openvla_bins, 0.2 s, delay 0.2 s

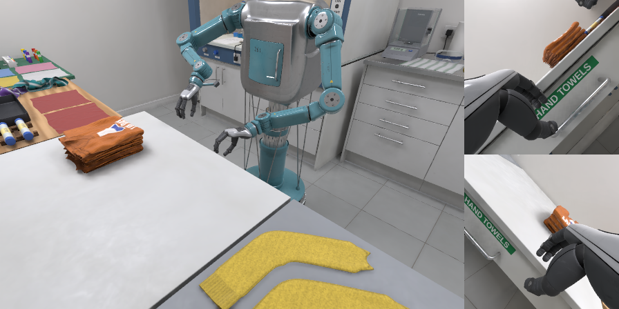R -202 -180 1203, -12 92 38, -56 25 -79, 44, tips 15 17 124, 21 76 125, 4 77 125. L -45 -14 1110, -53 83 16, 68 31 67, 37, tips 15 -21 124, 21 -73 125, 4 -74 126. Base. Camera 1364, 0 -84 -54

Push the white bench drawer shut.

128 128 128 128 128 128 118 128 128 128 128 128 128 128 128 128 128 127 128 128 128 128 95 128 128 128 128 128 128 128 128 128 128 128 128
